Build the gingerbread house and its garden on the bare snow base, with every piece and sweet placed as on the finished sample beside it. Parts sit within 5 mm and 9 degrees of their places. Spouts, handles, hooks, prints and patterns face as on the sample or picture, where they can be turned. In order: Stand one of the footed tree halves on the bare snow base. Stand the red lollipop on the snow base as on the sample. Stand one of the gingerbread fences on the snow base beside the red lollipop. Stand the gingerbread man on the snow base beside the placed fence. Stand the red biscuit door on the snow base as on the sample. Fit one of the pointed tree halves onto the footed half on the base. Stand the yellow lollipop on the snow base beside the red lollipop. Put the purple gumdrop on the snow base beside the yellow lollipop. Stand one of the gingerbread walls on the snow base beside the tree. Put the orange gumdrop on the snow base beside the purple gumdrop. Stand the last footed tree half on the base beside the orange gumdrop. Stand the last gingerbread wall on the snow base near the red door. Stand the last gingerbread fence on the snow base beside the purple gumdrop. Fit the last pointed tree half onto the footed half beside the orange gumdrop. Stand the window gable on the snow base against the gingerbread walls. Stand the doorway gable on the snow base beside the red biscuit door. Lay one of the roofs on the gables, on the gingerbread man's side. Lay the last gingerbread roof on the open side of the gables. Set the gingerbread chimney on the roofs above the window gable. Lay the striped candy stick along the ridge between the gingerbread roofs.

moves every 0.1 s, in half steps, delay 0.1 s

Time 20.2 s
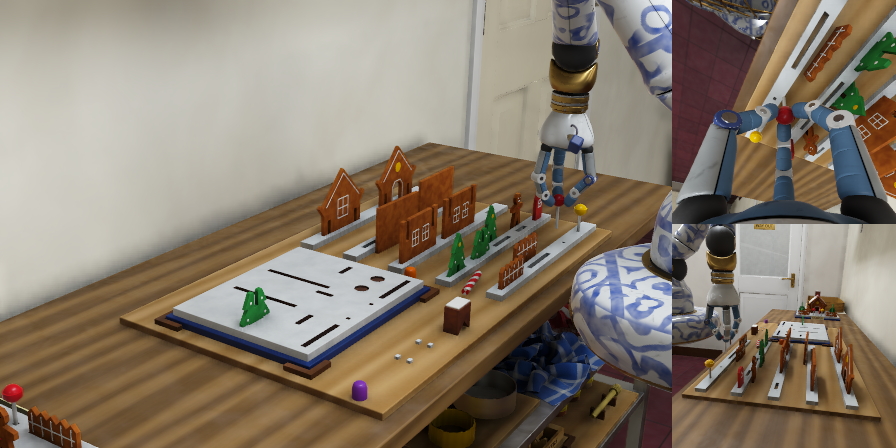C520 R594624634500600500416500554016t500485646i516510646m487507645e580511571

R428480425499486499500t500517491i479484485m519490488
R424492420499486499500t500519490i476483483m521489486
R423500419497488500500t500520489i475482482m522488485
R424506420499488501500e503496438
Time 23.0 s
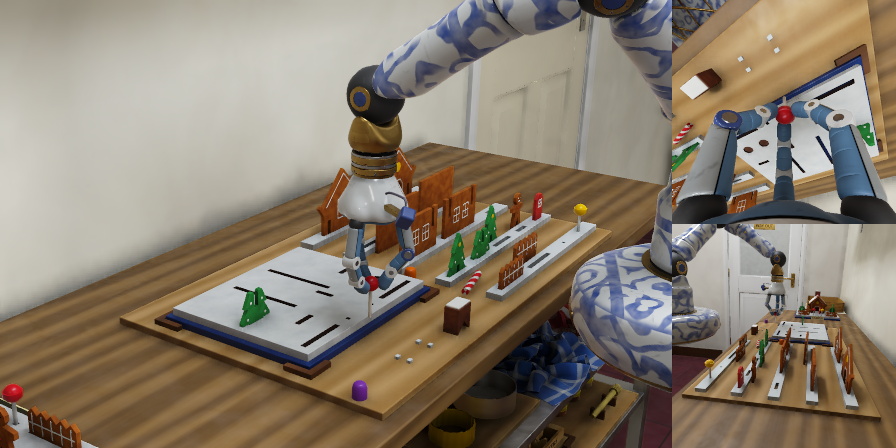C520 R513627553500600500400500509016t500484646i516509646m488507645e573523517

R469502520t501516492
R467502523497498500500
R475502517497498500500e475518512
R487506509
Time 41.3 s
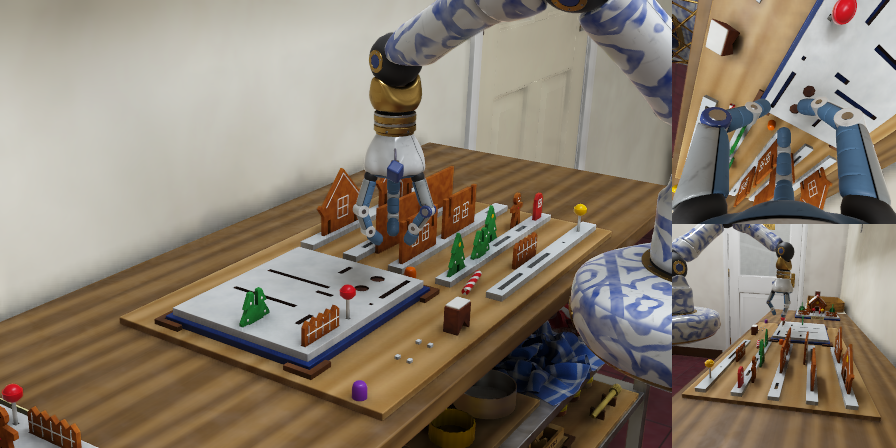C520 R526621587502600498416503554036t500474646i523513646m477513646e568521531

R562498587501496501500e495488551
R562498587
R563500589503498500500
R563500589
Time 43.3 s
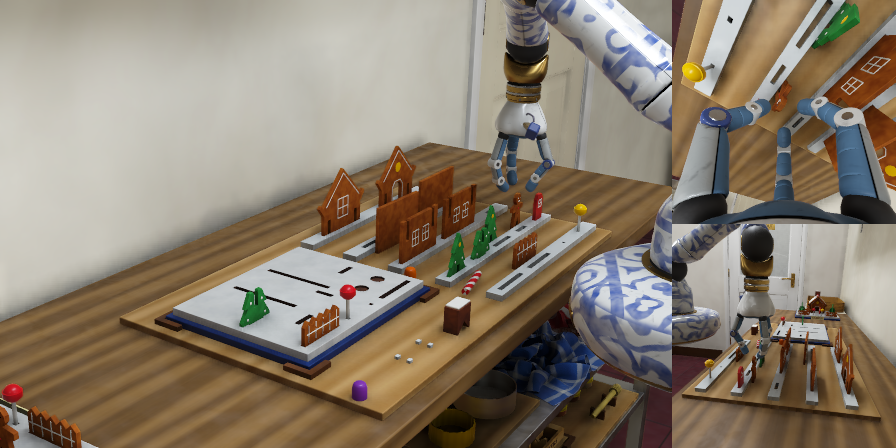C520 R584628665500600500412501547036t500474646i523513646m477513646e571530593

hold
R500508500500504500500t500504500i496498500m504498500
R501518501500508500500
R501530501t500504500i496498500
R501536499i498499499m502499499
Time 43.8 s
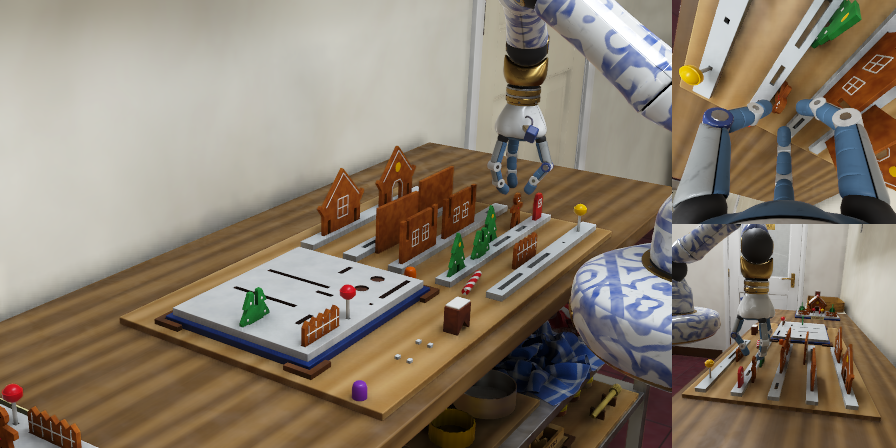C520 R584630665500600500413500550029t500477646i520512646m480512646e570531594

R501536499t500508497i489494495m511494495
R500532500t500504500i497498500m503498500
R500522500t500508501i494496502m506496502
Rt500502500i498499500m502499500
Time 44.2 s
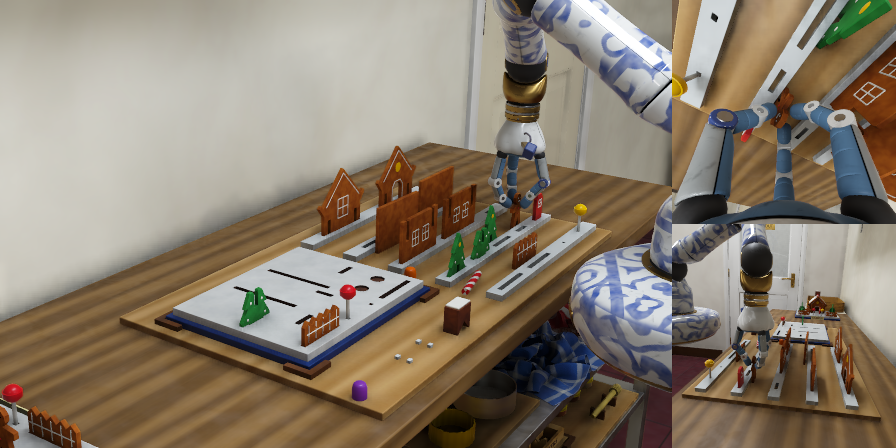C520 R584638665501600500413501550017t500483645i514508645m486508645e569534596

Rt500512495i485491492m515491492
Rt500499500i498499500m502499500
Rt500503499i497498499m503498499
R499494499t500511495i489493493m511493493
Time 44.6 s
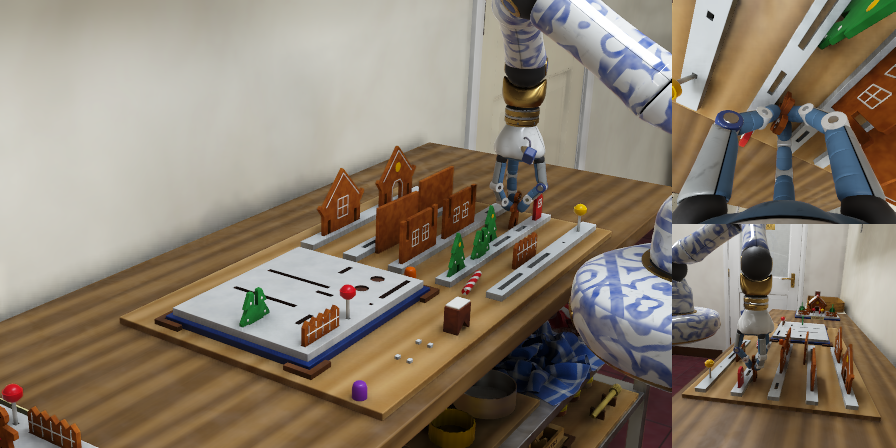C520 R584638665500600500413500550009t500486646i510506645m490506645e569534596

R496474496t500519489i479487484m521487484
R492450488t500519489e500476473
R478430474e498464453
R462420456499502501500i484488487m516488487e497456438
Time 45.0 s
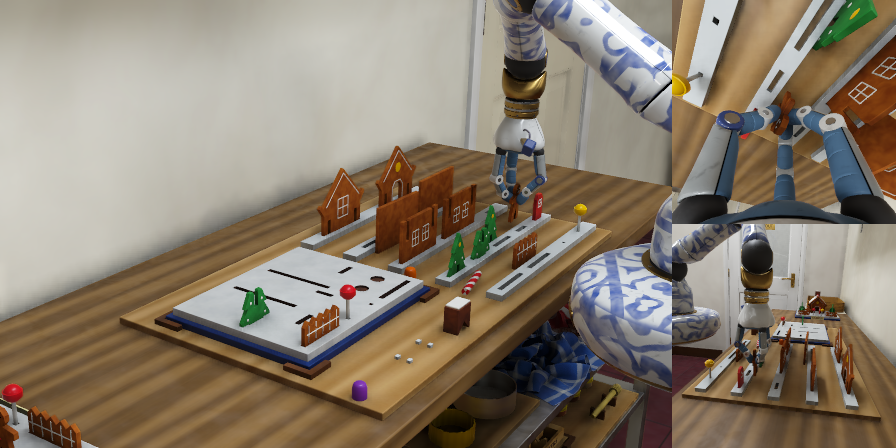C520 R583631663500600500413500550002t500488645i505505643m495505643e569529590

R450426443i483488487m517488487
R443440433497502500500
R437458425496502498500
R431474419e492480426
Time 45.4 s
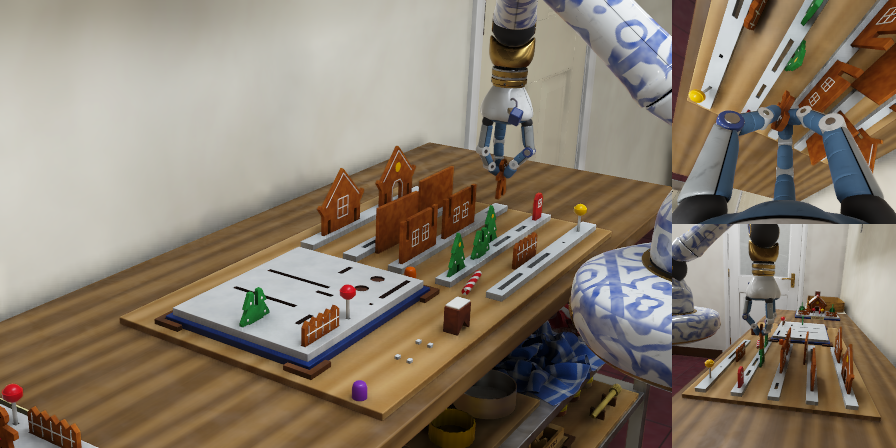C520 R572616651500600500414500551001t500488645i505505643m494505643e569520574

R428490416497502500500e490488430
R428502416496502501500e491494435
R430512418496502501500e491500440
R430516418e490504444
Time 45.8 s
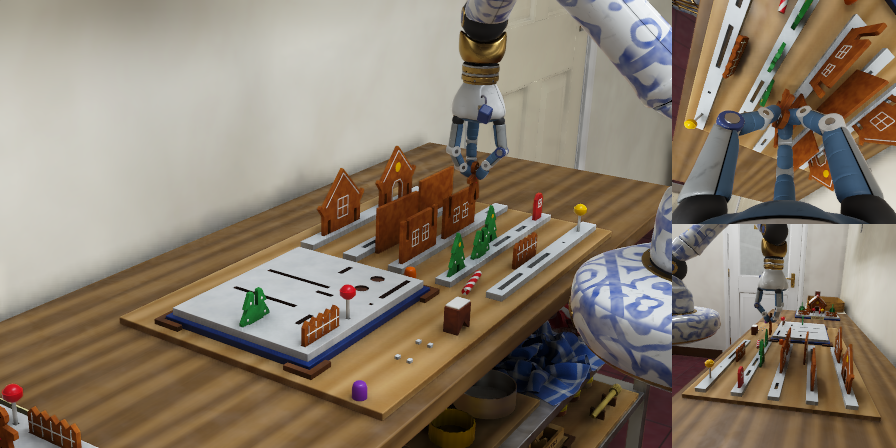C520 R556615633499600498415501552001t500488645i505505643m494505643e567519559

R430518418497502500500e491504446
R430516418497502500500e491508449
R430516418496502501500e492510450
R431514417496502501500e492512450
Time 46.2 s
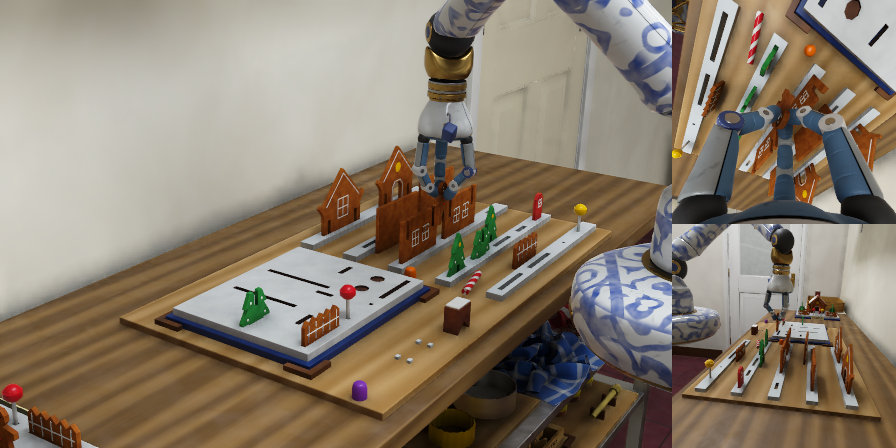C520 R541618616500600497415501553001t500488645i505505643m494505643e565520547

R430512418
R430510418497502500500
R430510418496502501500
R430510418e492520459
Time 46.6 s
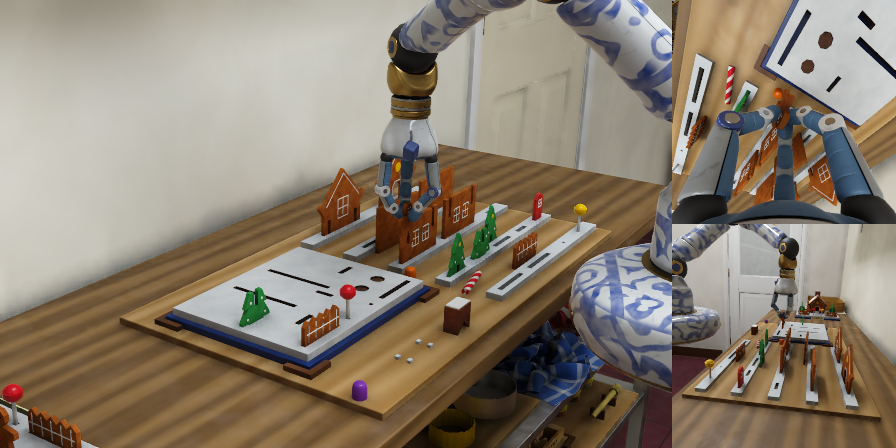C520 R526621598500600495416503555001t500488645i505505643m494505643e564523538

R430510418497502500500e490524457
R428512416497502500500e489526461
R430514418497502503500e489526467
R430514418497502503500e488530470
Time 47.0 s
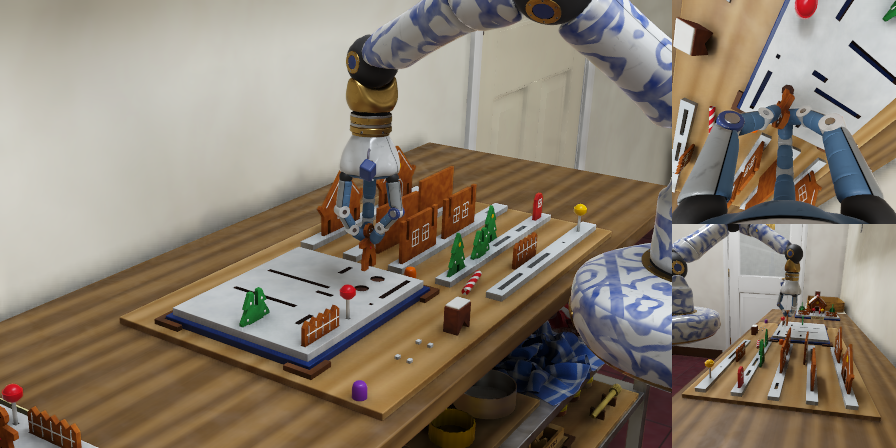C520 R510624580499600493417503556001t500488645i505505643m494505643e561529529

R431518419e486534473
R434522422496502501500e484538477
R442522431
R454520447499502501500
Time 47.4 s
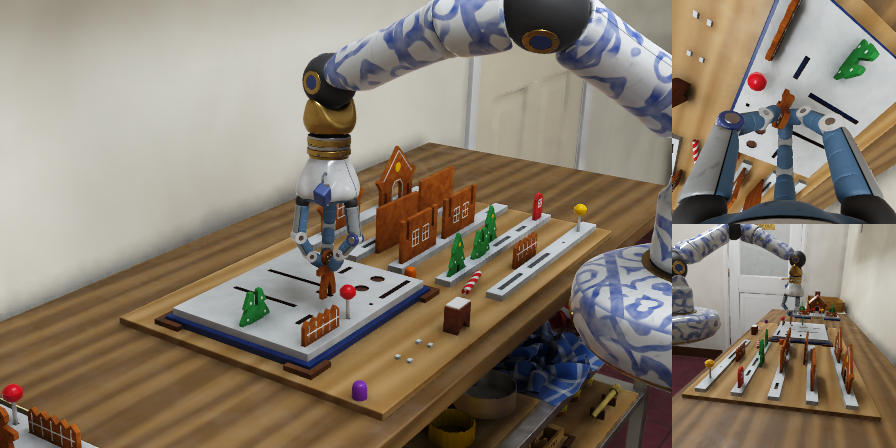C520 R495628563499600491418504557001t500488645i505505643m494505643e558537524

R476512471
R492504491
hold
R500498503499500501500
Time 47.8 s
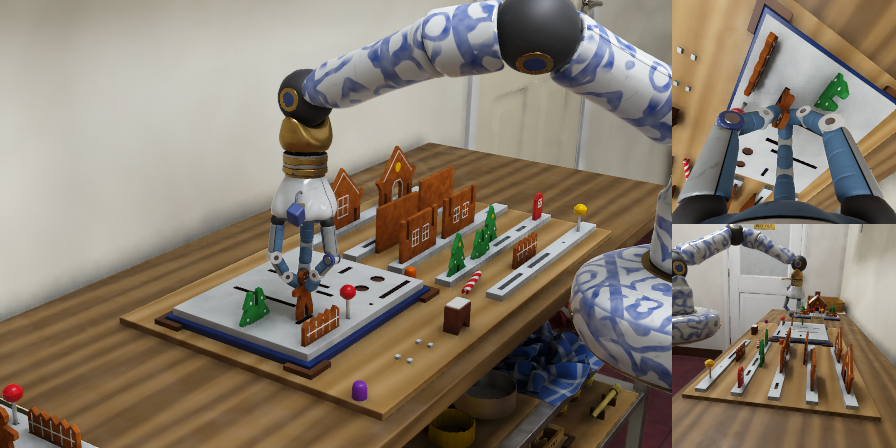C520 R490630558498600491418504557001t500488645i505505643m494505643e557539523

hold
R503498500498500504500
R504498502495500507500
R504498502495500507500
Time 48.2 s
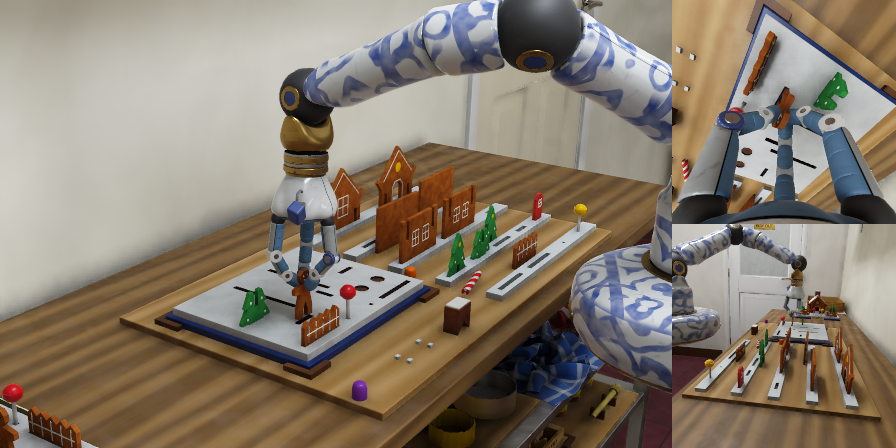C520 R491630558496599490418503557001t500488645i505505643m494505643e557538523

R504498502495500507500
R503500500
R501504501
R500508503
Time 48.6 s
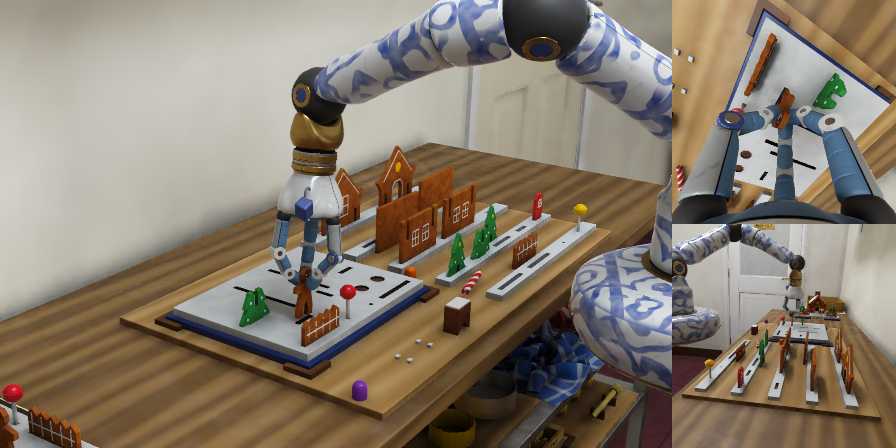C520 R491630558492599487418501557001t500488645i505505643m494505643e558536524

R500508503
R500508503
R500508503
R499508499503500497500
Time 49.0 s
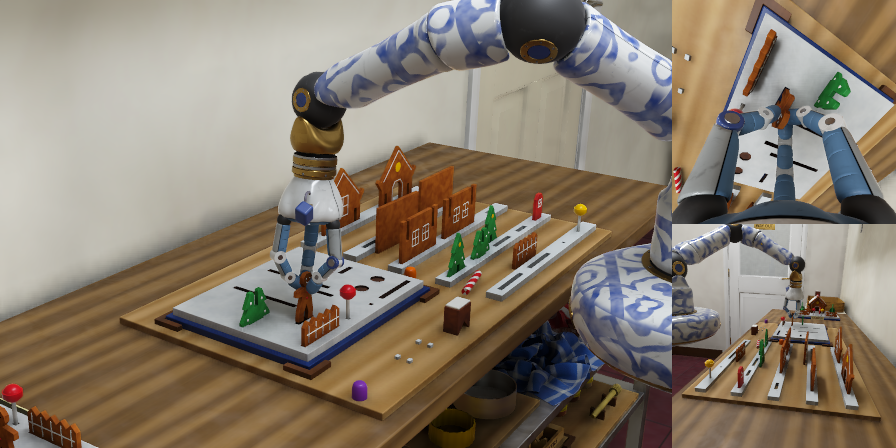C520 R491632559493599487418501557001t500488645i505505643m494505643e557537524

R499508496506500495500
R497510494509500495500
R497510494510500493500
R499504496507500496500
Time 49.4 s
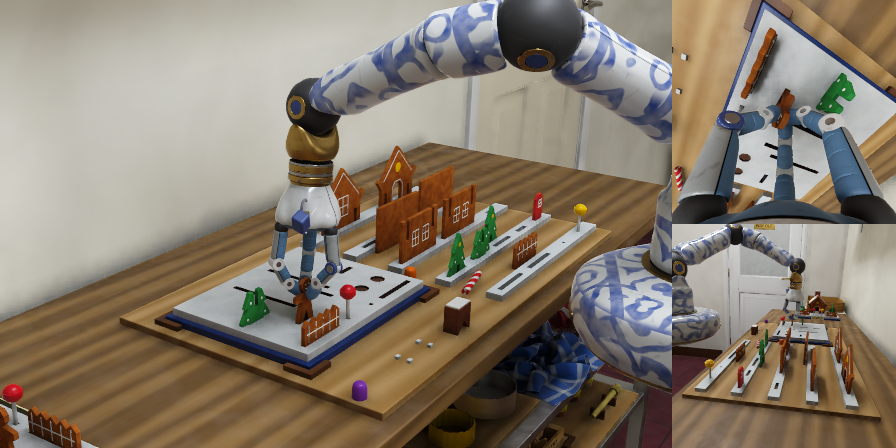C520 R491634558496600492418501557001t500488645i505505643m494505643e556540522

R499502499
hold
hold
Rt500514493i487491491m513491491
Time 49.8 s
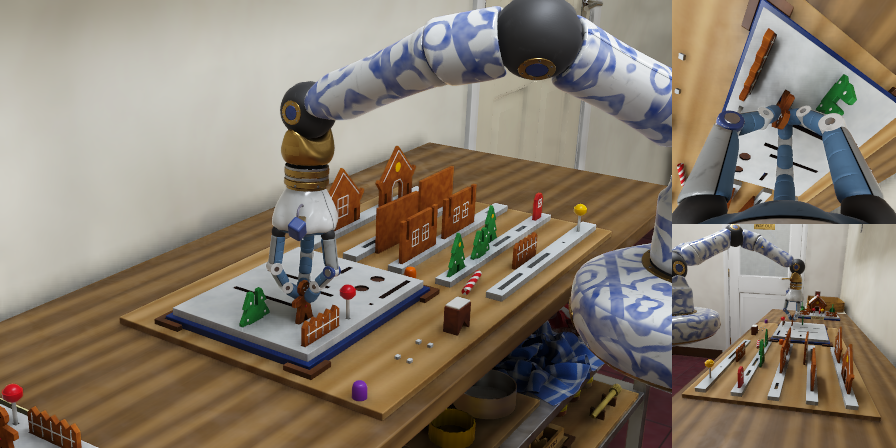C520 R490634558497600494418501557001t500488645i505505643m495505643e556541521

Rt500505498i495497497m505497497
Rt500499500i501500500m499500500
Rt500499500i501501500m499501500
Rt500499500i501501500m499501500
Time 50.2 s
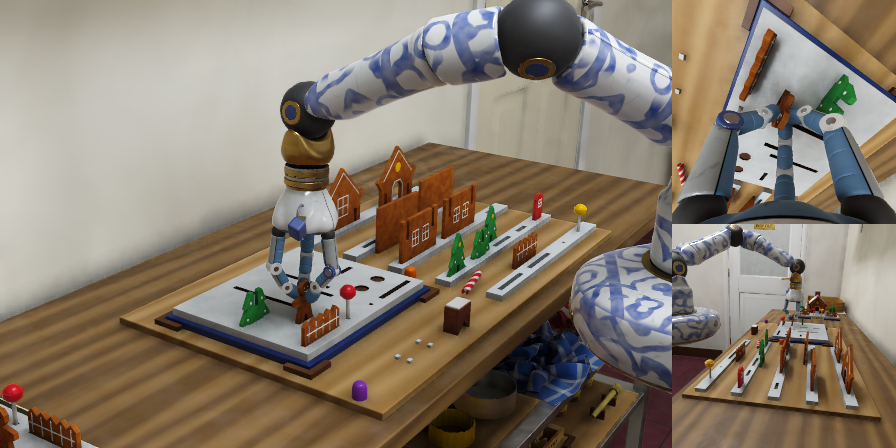C520 R490634558497600494418501557005t500486646i507506643m493506643e556541521

Rt500498499i502501500m498501500
Rt500497499i503501500m497501500
Rt500497499
Rt500498500i503502500m497501500
Rt500498501i505502502m495502502
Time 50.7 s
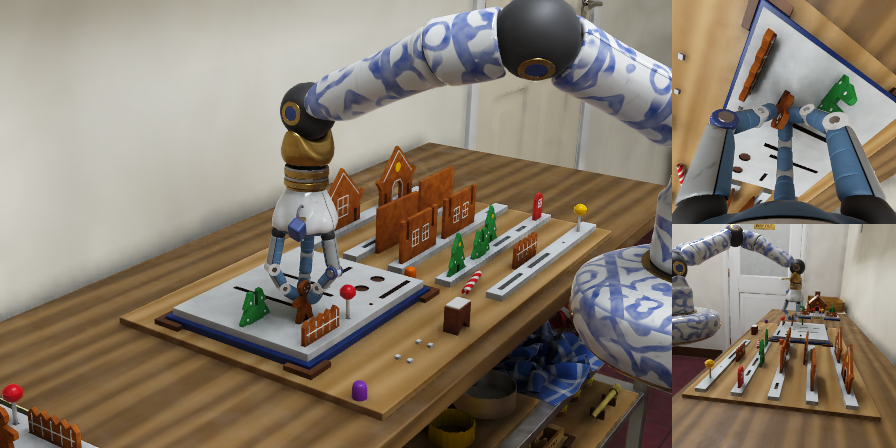C520 R490634558497600494418501557011t500483645i509507643m491507643e556541521

R500494500i506502503m494502503
R499472501t500498502i506502503m494502503
R499450501
R501444504i503501501e511480500
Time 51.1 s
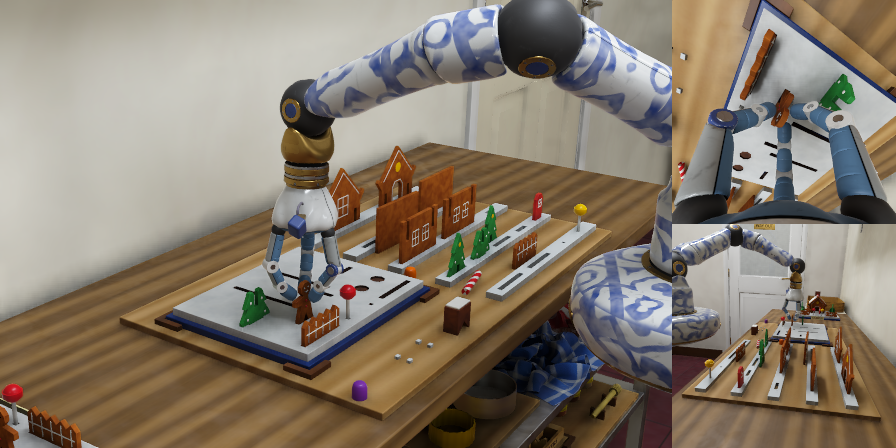C520 R490631558497600494418501557021t500480646i515510646m484509646e558538522

R507448510t500497500i504501500m497502500e511480500
R524462526t500494499i506503500m494503500e514474506
R545474551t500495500e515468513
R561488569501500499500
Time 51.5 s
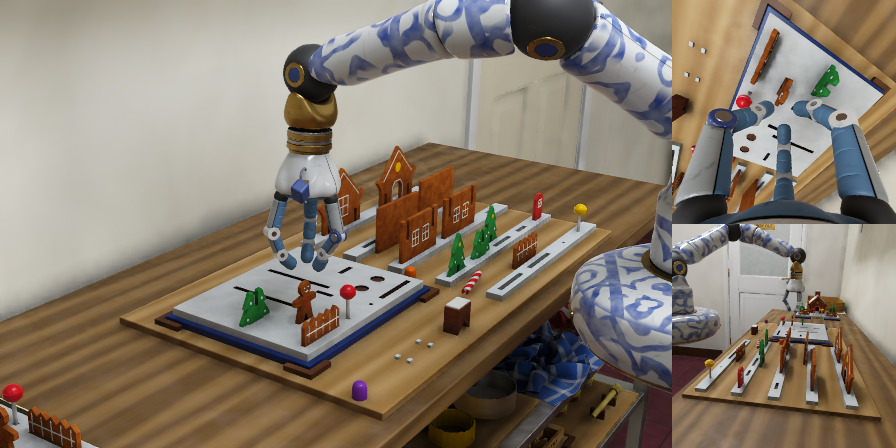C520 R494621562497600494418501557030t500476646i520511646m480511646e561532523

R569496578
R572500578
R572502581501500499500e509478527
R573504582
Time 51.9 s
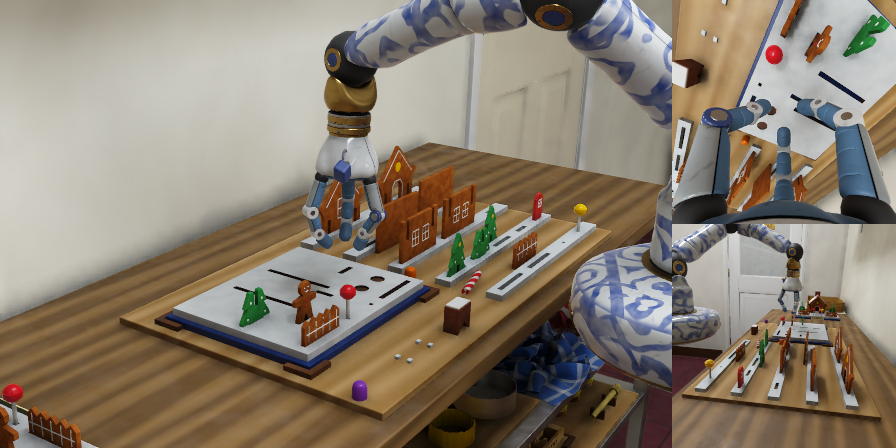C520 R509620578497600495418501557035t500474647i522513646m478513646e564526529

R572504581503500497500
R572504581
R572504581e501488540
R572504581e500490541
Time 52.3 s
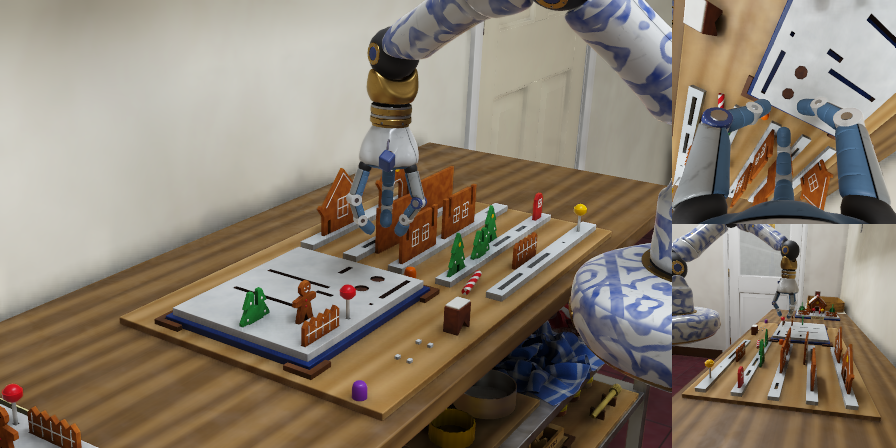C520 R524621595498600496418501557035t500474647i522513646m478513646e565522537

R572506581501500499500e498492545
R572506581504500499500e499494550
R572504581e499496552
R573504579e498498557
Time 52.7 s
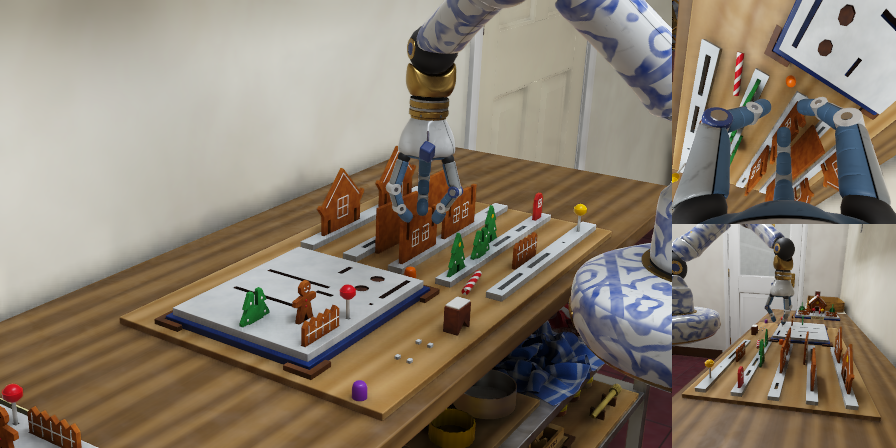C520 R540622613498600497418500557035t500474647i522513646m478513646e565520548

R572506581e499502561
R572506581e500506562
R570506579
R570506579504500499500
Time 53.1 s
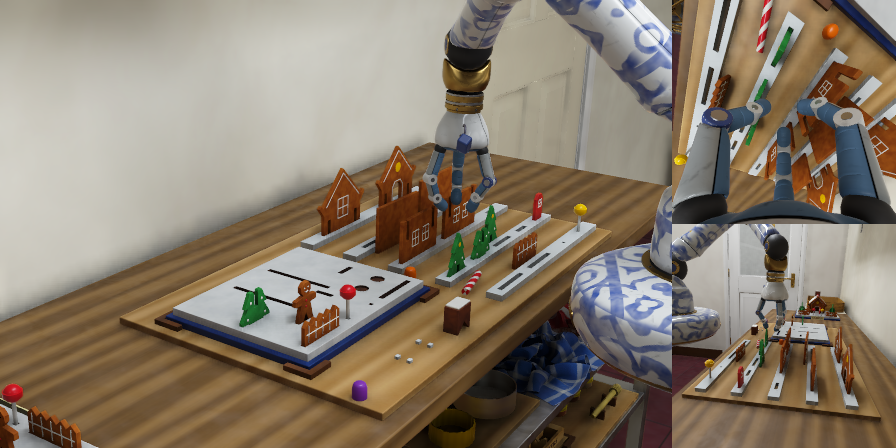C520 R556624629499600497418501557035t500474647i522513646m478513646e565521562

R572508581
R572508581
R572508581e507520572
R572508581e508524571
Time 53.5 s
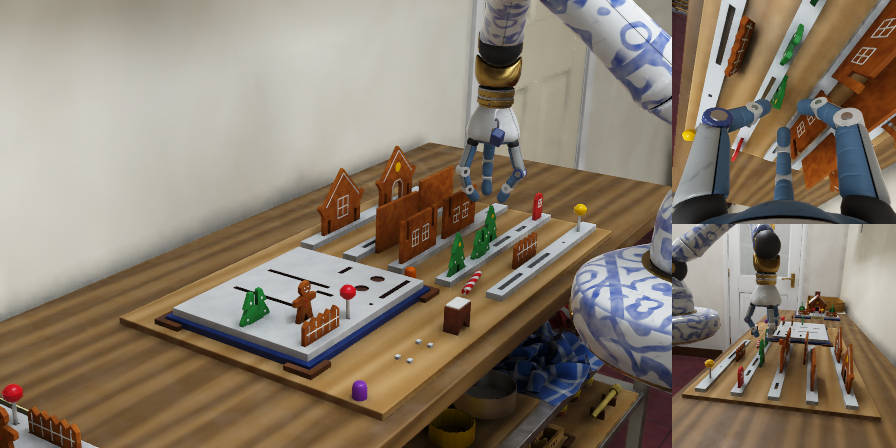C520 R572625647499600498418501557035t500474647i522513646m478513646e567524578

R572510581504502499500
R572512581
R569512578
R561512566
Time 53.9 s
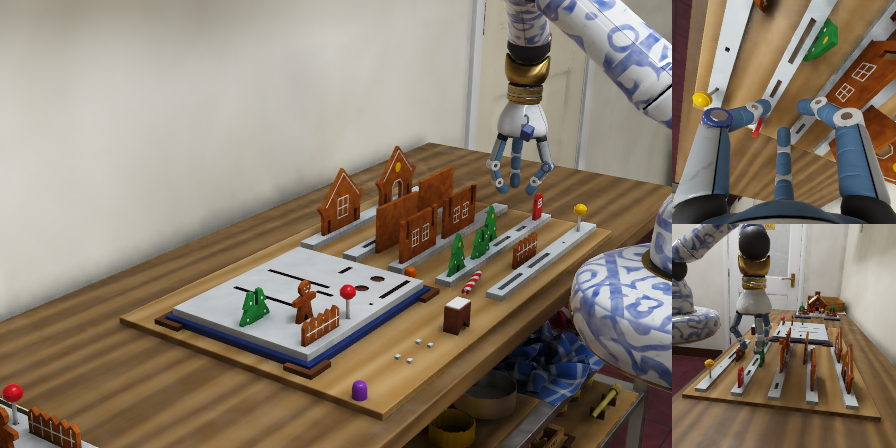C520 R587628664500600499418500558035t500474647i522513646m478513646e572530595

R547512551e518526549
R527508529
hold
hold
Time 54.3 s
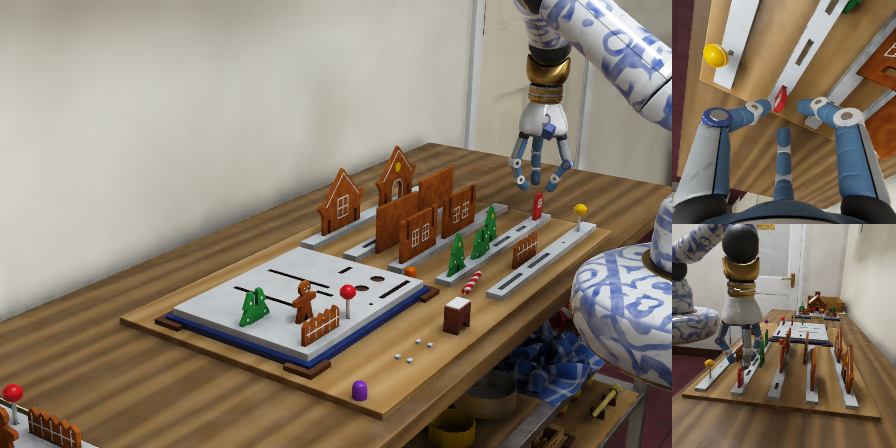C520 R596630673500600499418500558035t500474647i522513646m478513646e575534602

hold
hold
hold
R500512500501498499500t500505500i496498500m504498500
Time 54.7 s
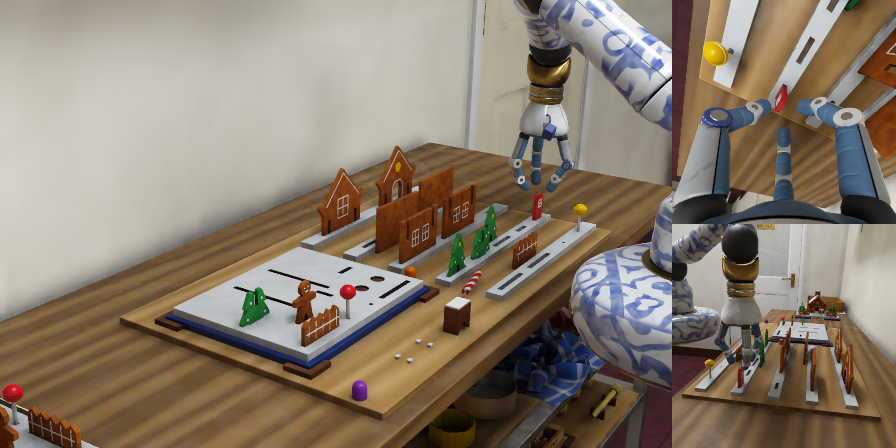C520 R596630673500600500418500558035t500474647i522513646m478513646e575534601

R500528497t500508500i494496500m506497500
R500538497t500512500i490494500m510495500
R501538499t500506500i490494500m510495500
R500524500t500506500i495498500m504498500
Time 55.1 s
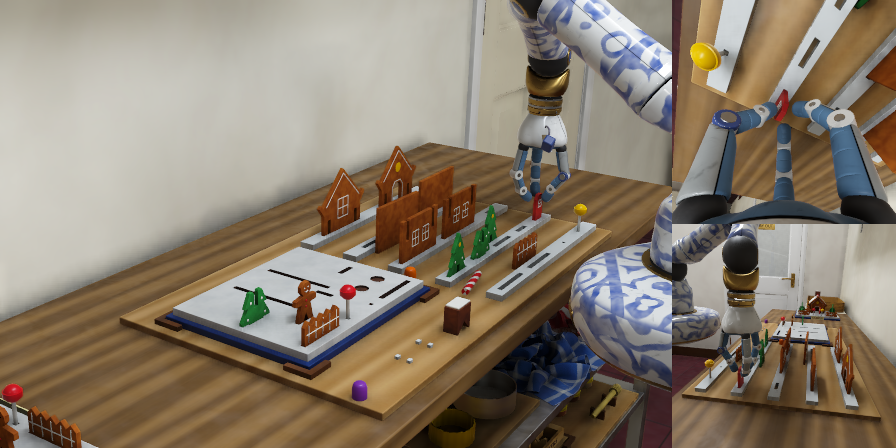C520 R596637672501600500418500557015t500485647i514508647m486508647e574536603

R500508500i496498500m504497500
Rt500509496i491495495m509495495
Rt500515492i482489488m518489489
Rt500516491i482488487m518489488
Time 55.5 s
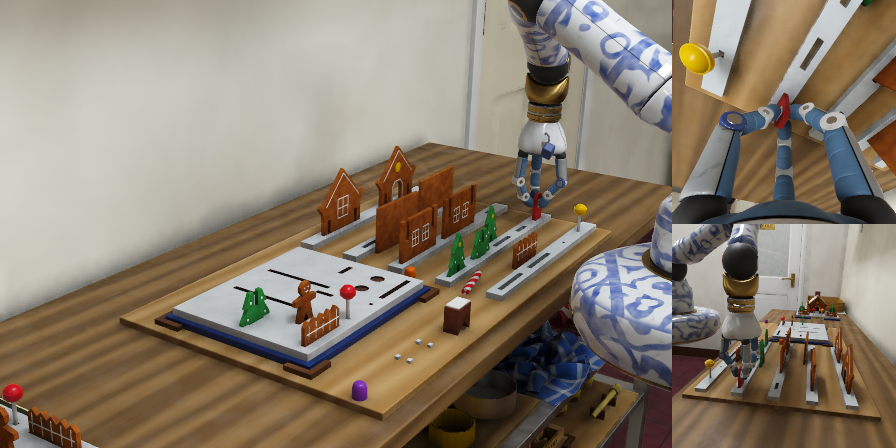C520 R596638672501600500418500557006t500488646i509506646m491506645e574537603

R500496500t500513493i487490491m513491491
R500476500t500512493i489491492m510492492
R499456499t500511494i490491493m509492493
R488446490499494501500e500474476
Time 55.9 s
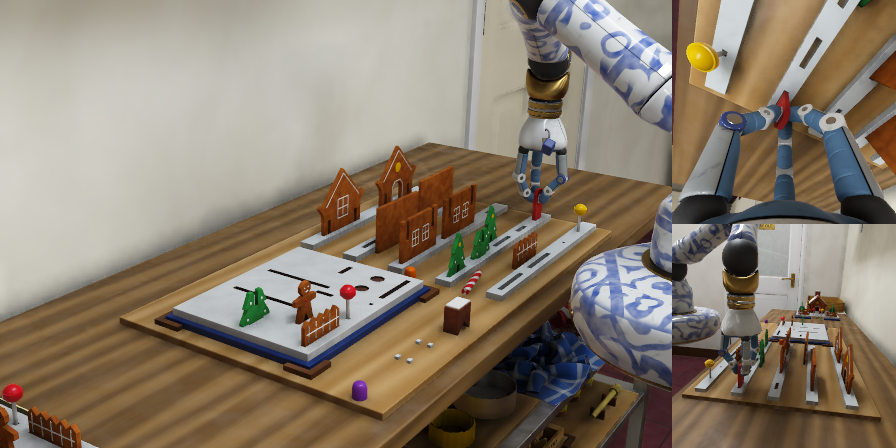C520 R596633672501600500418500557005t500488646i508506645m492506645e574534602

R475446476499488501500t500512493i489491492m510492493e493470463
R456444459499480499500
R441442442499474499500t500513493i489490492m511491493
R429452432497468500500t500514493i488489491m512490492
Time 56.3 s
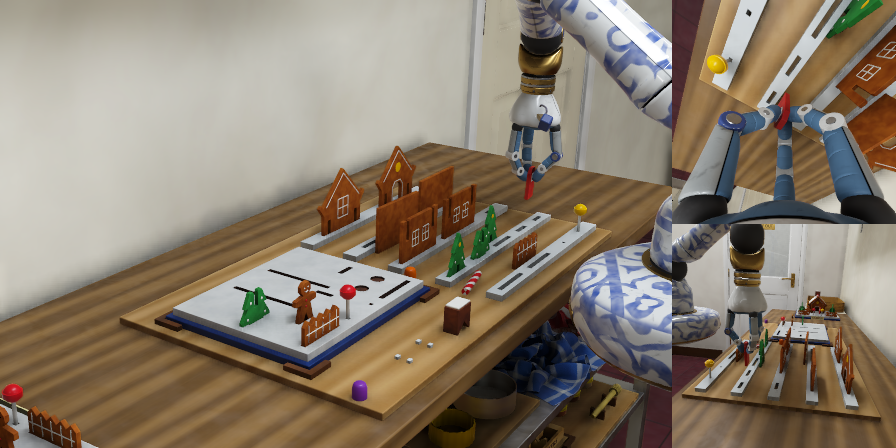C520 R587621664501600500411501545005t500488646i508506645m492506645e573526591

R425466428496466498500t500515492i487489490m513490491
R422476425497464497500e490474427
R421480423497464497500m512490492e492478429
R420484422497464500500i488489491e496480436
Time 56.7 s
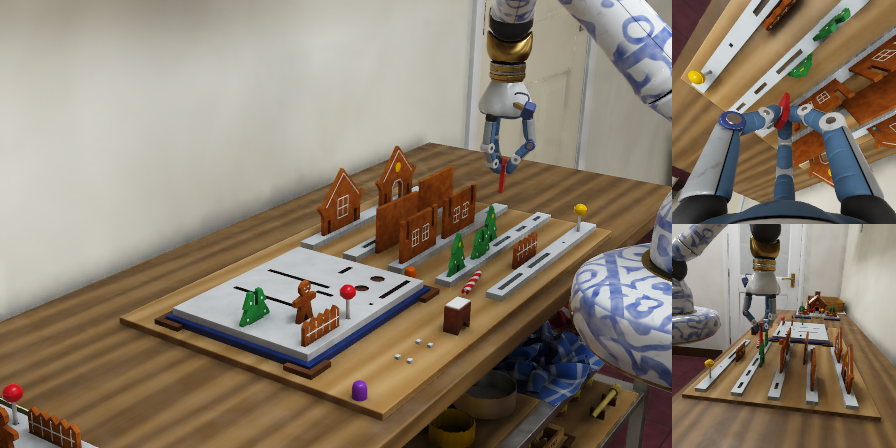C520 R570615648502600499402503521004t500488646i508505645m492506645e571519575

R421488423497464500500e498482442
R421490423496464498500e499486446
R421490423496464498500t500514492i489489491m511490492e498490450
R421494423496464498500e498494453
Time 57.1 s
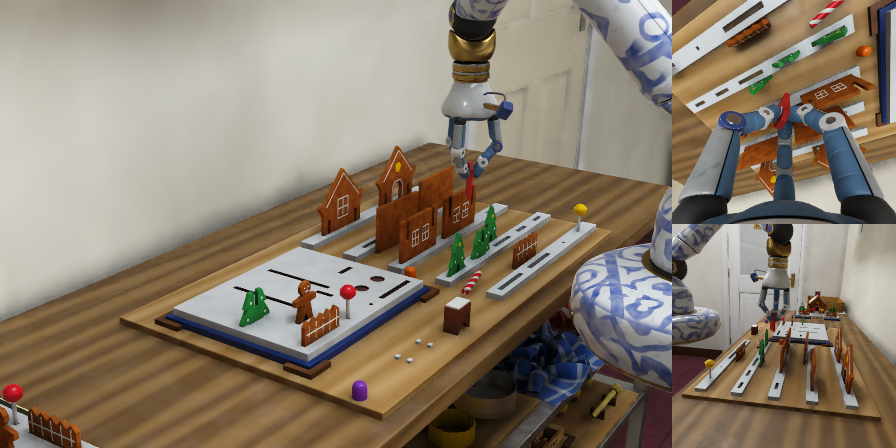C520 R553613632504600498400504494005t500488646i508505645m492506645e571516562

R421498423497464500500e496498457
R421504423497464500500
R421508423497464500500
R420512425497464500500
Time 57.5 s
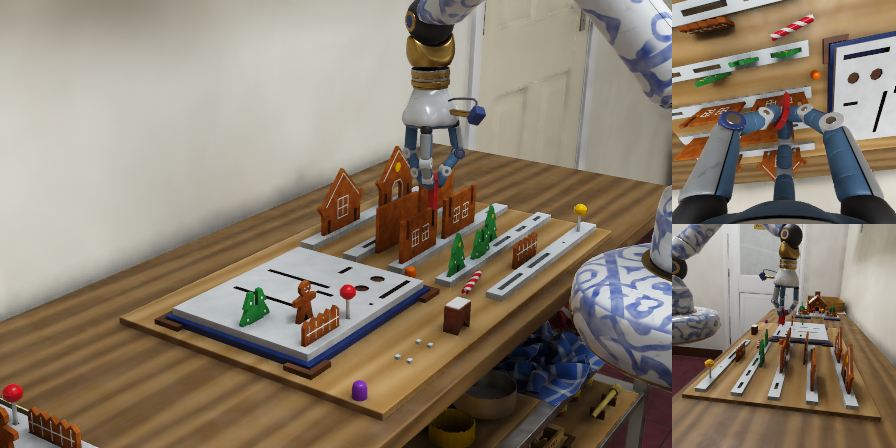C520 R536614616505600497406504468005t500488646i508505645m492506645e569516554

R422516425497464500500
R422522425497464500500t500515492i490488492m510489492e476524471
R422526425497464500500e471530472
R424530426497464500500e470532476
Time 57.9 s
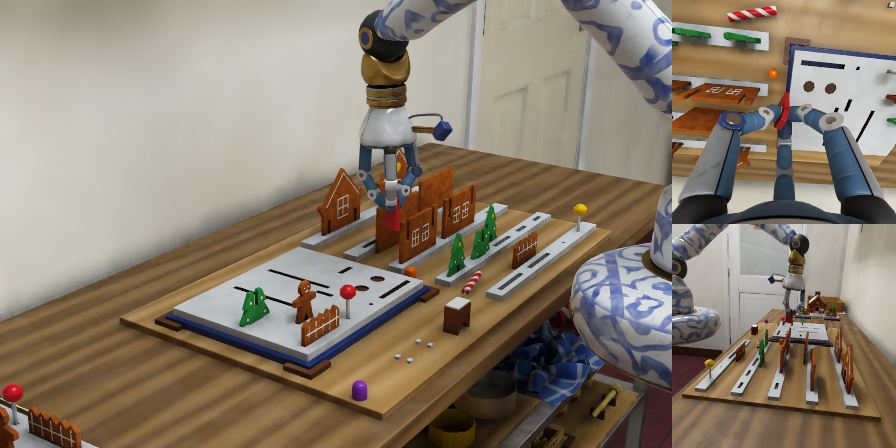C520 R519618600507600498418505443005t500488646i508505645m492505645e565521547

R425534428497466500500
R426538429497468500500
R429540432497468500500
R439538439497472500500
